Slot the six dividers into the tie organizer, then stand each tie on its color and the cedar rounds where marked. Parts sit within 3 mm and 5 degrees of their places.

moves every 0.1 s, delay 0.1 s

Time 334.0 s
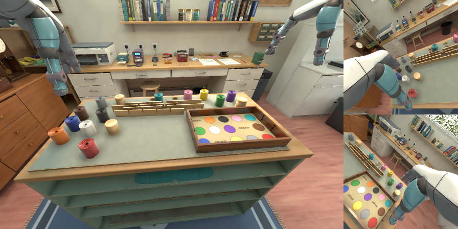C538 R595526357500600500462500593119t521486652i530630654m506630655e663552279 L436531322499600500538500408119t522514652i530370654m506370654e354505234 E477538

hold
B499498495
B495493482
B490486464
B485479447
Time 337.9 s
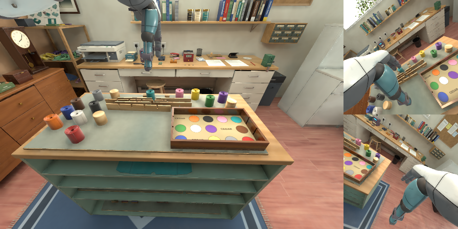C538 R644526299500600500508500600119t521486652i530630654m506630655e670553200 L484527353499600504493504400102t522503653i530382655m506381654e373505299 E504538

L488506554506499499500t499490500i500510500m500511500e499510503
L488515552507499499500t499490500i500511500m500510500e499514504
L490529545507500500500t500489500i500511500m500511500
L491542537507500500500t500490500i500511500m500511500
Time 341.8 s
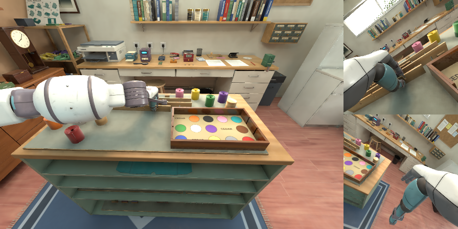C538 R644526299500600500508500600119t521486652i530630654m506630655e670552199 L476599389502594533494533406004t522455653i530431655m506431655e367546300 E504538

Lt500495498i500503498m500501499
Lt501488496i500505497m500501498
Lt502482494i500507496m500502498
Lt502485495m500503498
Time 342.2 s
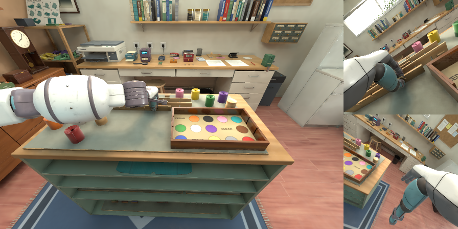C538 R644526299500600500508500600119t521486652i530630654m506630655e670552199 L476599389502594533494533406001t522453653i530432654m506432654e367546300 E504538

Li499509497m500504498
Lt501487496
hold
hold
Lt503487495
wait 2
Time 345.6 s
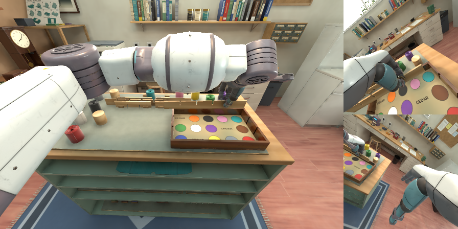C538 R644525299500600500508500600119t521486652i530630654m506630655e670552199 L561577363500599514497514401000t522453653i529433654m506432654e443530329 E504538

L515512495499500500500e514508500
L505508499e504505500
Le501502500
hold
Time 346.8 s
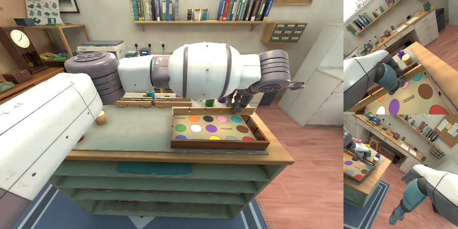C538 R644525299500600500508500600119t521486652i530630654m506630655e670552199 L569584361501600510496510401000t522453653i529433654m506432654e451535329 E504538

hold
hold
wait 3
L499500500
L499502501
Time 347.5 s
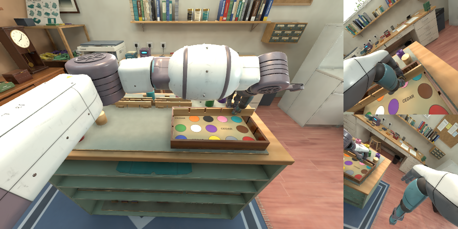C538 R644525299500600500508500600119t521486652i530630654m506630655e670552199 L569584361501600510496510401000t522453653i529433654m506432654e451535329 E504538

L499504501
L499505500
Le499499500
L499503500
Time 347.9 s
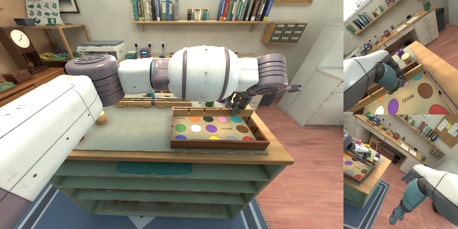C538 R644525299500600500508500600119t521486652i530630654m506630655e670552199 L568586361501600510496510401000t522453653i529433654m506432654e450536329 E504538

L499504500
L499506500
L500506500
L500506500500500501500
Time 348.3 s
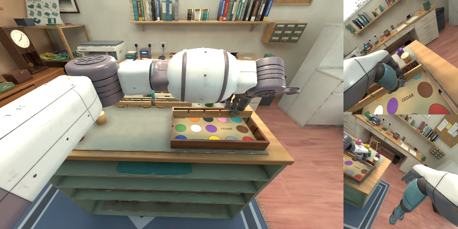C538 R644525299500600500508500600119t521486652i530630654m506630655e670552199 L568587361501600510496510401000t522453653i529433654m506432654e450537329 E504538

L501506499
L501505500500500502500
L501506500
L500506500
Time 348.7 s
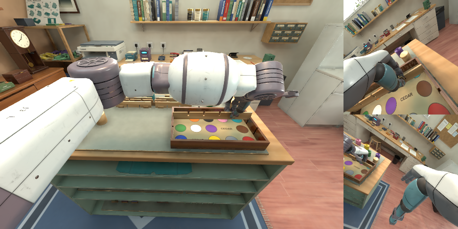C538 R644525299500600500508500600119t521486652i530630654m506630655e670552199 L568590361500600510496510401000t522453653i529433654m506432654e451538329 E504538

L500507500e501500500
L500506500500500501500
L500506500
L501506500
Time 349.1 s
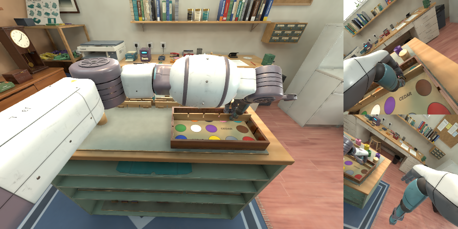C538 R644525299500600500508500600119t521486652i530630654m506630655e670552199 L568592361498600510496510401000t522453653i529433654m506432654e451538329 E504538

L500506500
L500506500
L500506500
L500506500
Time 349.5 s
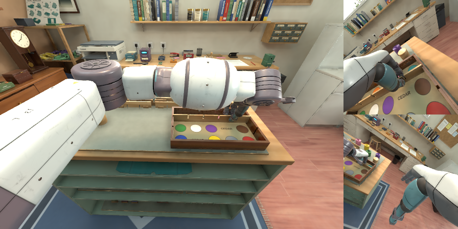C538 R644525299500600500508500600119t521486652i530630654m506630655e670552199 L568595361498600510496510401000t522453653i529433654m506432654e452540329 E504538

L500505500
L500505500
hold
hold
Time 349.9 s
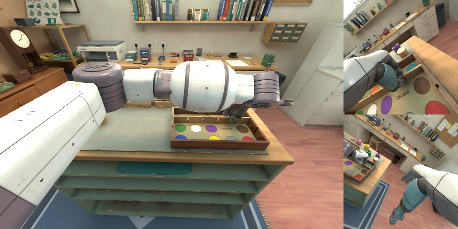C538 R644525299500600500508500600119t521486652i530630654m506630655e670552199 L568597361498600510496510401000t522453653i529433654m506432654e452541329 E504538

hold
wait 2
L500501500500501500500t501492498i500505498m500502499
Lt500499500i500501500m500501500
Lt500501500i500499500m500499500
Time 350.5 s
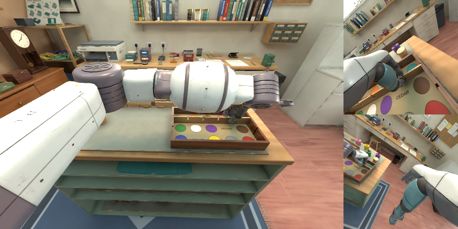C538 R644525299500600500508500600119t521486652i530630654m506630655e670552199 L568597361498599510495510401001t521453653i529432654m506432654e451541329 E504538

hold
Lt500501500i500499500m500499500
L500500500i500499500m500498500
L500499500t500504500i500496500m500496500
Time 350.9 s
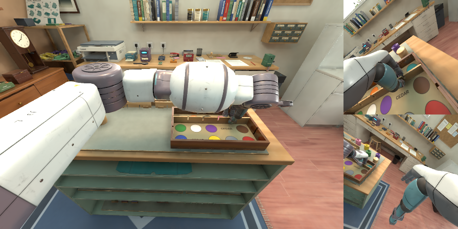C538 R644525299500600500508500600119t521486652i530630654m506630655e670552199 L568597361498600510495510401004t521455653i529431655m506431654e451541329 E504538

L500497500t500507500i500493500m500493500
L500489500t500505500
L498480500e498486500
L490468503e490481500
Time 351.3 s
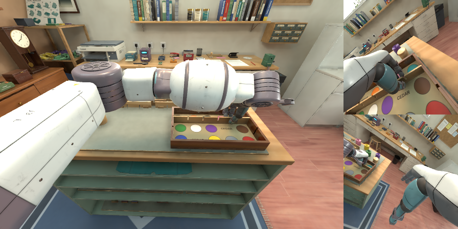C538 R644525299500600500508500600119t521486652i530630654m506630655e670552199 L568595361498600510495510401017t521461653i529424655m505424654e451540329 E504538

L479463506501500500500i501499500e479478499
L462468510e463484499
L449480513501500500500e451491498
L442492516501500500500e443498496
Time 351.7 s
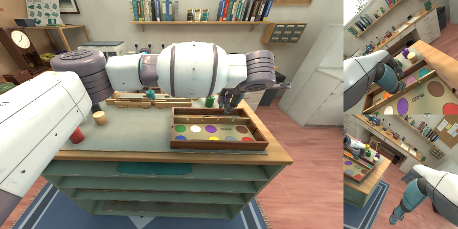C538 R644526300500600500508500600119t521486652i530630654m506630655e670552200 L557582364498599511495511401018t521461653i530423655m505423654e443533329 E504538

L442495517502500500500e443498493
L441499516e443500490
L441500516501500500500e442502487
L442499516501500499500e443502484
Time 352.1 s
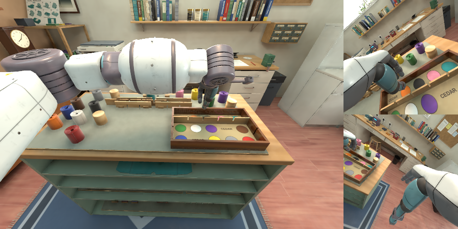C538 R644526299499600500508500600119t521486652i530630654m506630655e670553199 L534581370498599513495513401018t521461653i530423655m505423654e420533326 E504538

L441501516501499500500e445502482
L442500516501499500500e447502480
L442501516502500500500e449504478
L442500516e449504475
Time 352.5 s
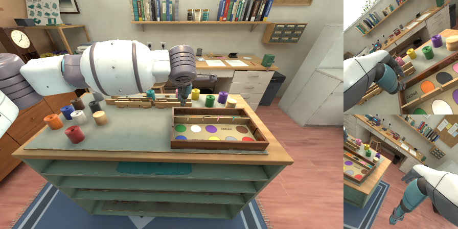C538 R644526299499600500508500600119t521486652i530630654m506630655e670553199 L510581377499599515495515401018t521461653i530423655m505423654e398534319 E504538

L441500516501500500500e454502474
L441499516501500500500e455503472
L441500516502500500500e457506471
L441500516e458505469
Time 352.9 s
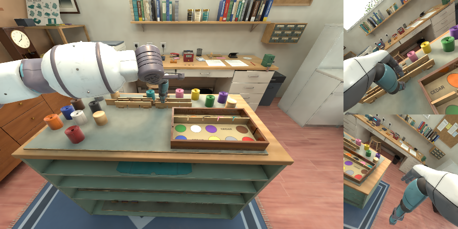C538 R644526299499600500508500600119t521486652i530630654m506630655e670553199 L486581384500598517495517402018t521461653i530423655m505423654e378535309 E504538

L441501516502500500500e462504469
L442499516e465502469
L442501515502499500500e469503470
L442500516e471503470
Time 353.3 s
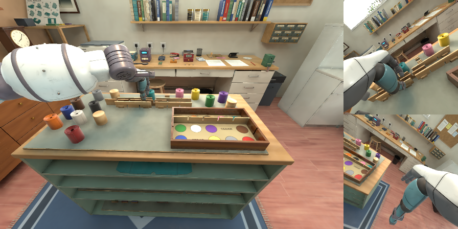C538 R644526299499600500508500600119t521486652i530630654m506630655e670552199 L463580390500598520495520402018t521461653i530423655m505423654e362537296 E504538

L441501516502500499500e471504468
L441500516e475502470
L441500515502500500500
L442500516
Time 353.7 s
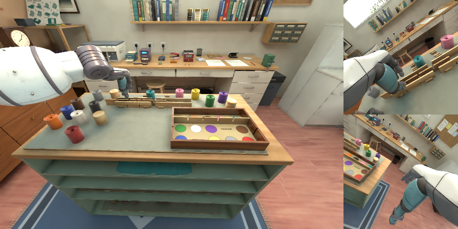C538 R644526300500600500508500600119t521486652i530630654m506630655e670553199 L439581397501598522495522402018t521461653i530423655m505423654e351538284 E504538

L442504515502500500500
L448505514e485502478
L455508512e488501482
L470511508501500500500
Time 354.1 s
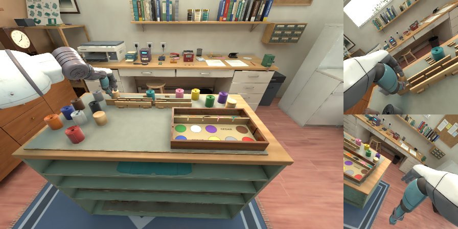C538 R644526300500600500508500600119t521486652i530630654m506630655e670553199 L417583403501597524495524403018t521461653i530423655m505423654e344540274 E504538

L483513505501499500500
L495509502
hold
hold
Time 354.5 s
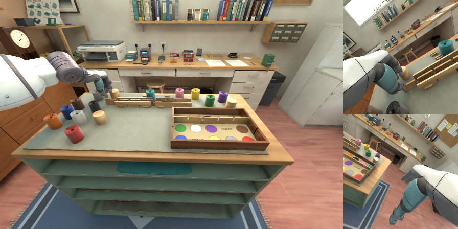C538 R644525299500600500508500600119t521486652i530630654m506630655e670552199 L410586405501597524496524403018t521461653i530423655m505423654e342540271 E504538

hold
hold
L501509500
L502517501
L502525501
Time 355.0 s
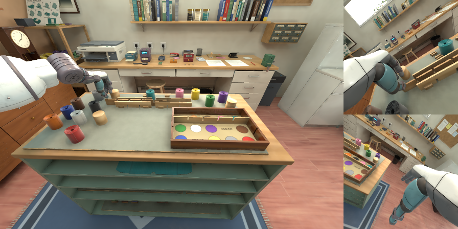C538 R644525299500600500508500600119t521486652i530630654m506630655e670552199 L410588405501597524496524403018t521461653i530423655m505423654e342541271 E504538

L501525501
L500522500
L500515500
hold
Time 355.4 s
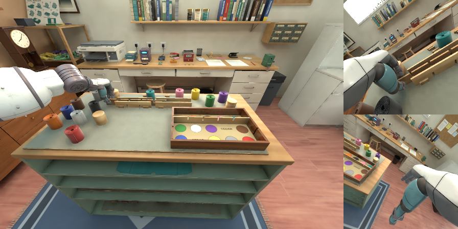C538 R644525299500600500508500600119t521486652i530630654m506630655e670552199 L411597405501597524496524403018t521461653i530423655m505423654e343544271 E504538

hold
L500500500
hold
Lt500499500i500502500m500501500
Lt500496500i500505500m500504500
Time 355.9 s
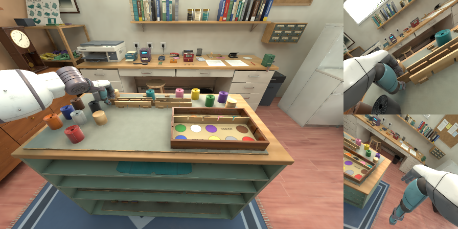C538 R644525299500600500508500600119t521486652i530630654m506630655e670552199 L411599405501597524496524403018t521461653i530423655m505423654e343545272 E504538

hold
Lt500496500i500505500m500504500
Lt500496500i500505500m500504500
Li500505500m500504500
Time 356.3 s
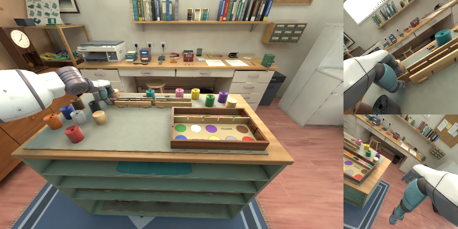C538 R644525299500600500508500600119t521486652i530630654m506630655e670552199 L411599405501597524496524403008t521456653i530429655m505428654e343545272 E504538

Lt500496500i500506500m500504500
Lt500501500i500501499m500504500
Li500500499m500505500
Lt501492498i499506498m500501499
